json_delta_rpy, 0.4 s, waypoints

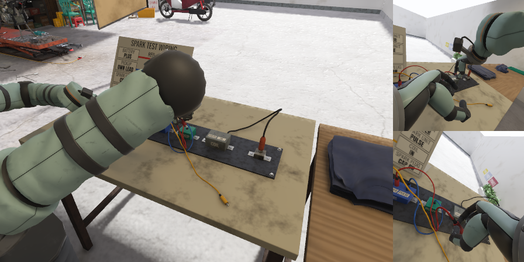R 603 -144 145, 0 11 -99, 98 -20 -2, 1, tips 15 30 90, 15 48 91, 5 38 53. L 477 -94 182, -5 -88 -48, -100 6 -1, 16, tips 14 -19 91, 14 -60 92, 5 -37 62. Base. Camera 101 -575 572, 66 49 -57, 60 -80 1

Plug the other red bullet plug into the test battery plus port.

{"right": {"position": {"x": 12.7, "y": 93.9, "z": 8.2}, "rotation": {"roll": 12.2, "pitch": -2.2, "yaw": 0.6}, "grip": 0.00, "thumb": {"thumb_x": 3.7, "thumb_y": 19.8, "thumb_z": -12.1}, "index": {"index_x": 5.0, "index_y": -18.9, "index_z": -14.1}, "middle": {"middle_x": 0.0, "middle_y": 0.0, "middle_z": 0.1}}, "left": {"position": {"x": -0.2, "y": 0.5, "z": -0.1}, "grip": 0.21, "thumb": {"thumb_x": 0.0, "thumb_y": 0.0, "thumb_z": 0.1}, "index": {"index_x": -0.1, "index_y": 0.1, "index_z": 0.0}, "middle": {"middle_x": 0.0, "middle_y": 0.5, "middle_z": 0.4}}, "base": {"forward": 0.1, "left": 0.1, "turn_left": 0.0}}
